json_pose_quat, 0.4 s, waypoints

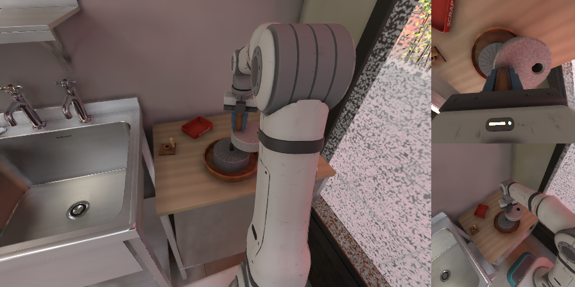R 536 -141 976, -1 1 -100, -45 -89 -1, 27. Base. Camera 5 123 1409, 71 -24 -66, -31 -95 0
{"arm": {"position": [0.536, -0.141, 0.976], "rotation": [0.004, -0.973, 0.230, 0.004], "gripper": 0.027}, "base": [0.000, 0.000, 0.000]}

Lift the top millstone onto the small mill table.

{"arm": {"position": [0.501, -0.272, 0.956], "rotation": [-0.011, -0.973, 0.231, 0.008], "gripper": 0.000}}
